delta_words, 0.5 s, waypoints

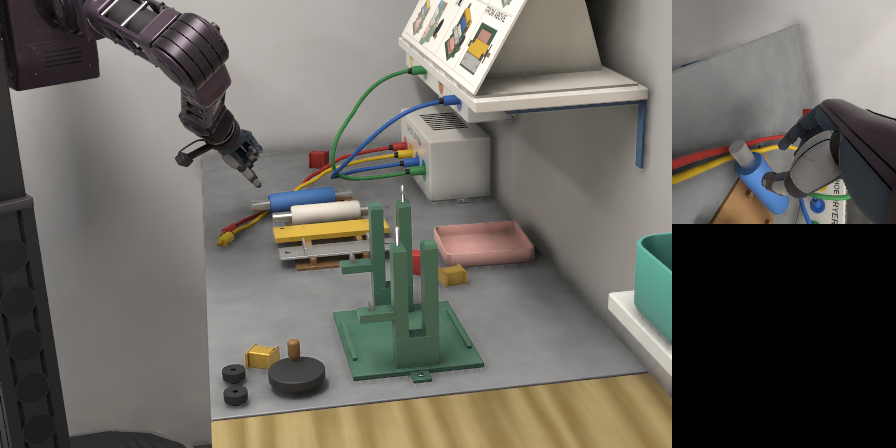R -176 549 1799, 54 84 10, -18 0 98, 16, tips 12 19 105, 13 60 105, 6 36 62, -8 34 55, -18 33 49. Base. Camera 1447, -2 34 94, 100 5 0

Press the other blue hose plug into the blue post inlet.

R left 1 down 38 away 6 tipnear 1 close 1t500500500i500500500m500500500r500500500l500500500 B500500500
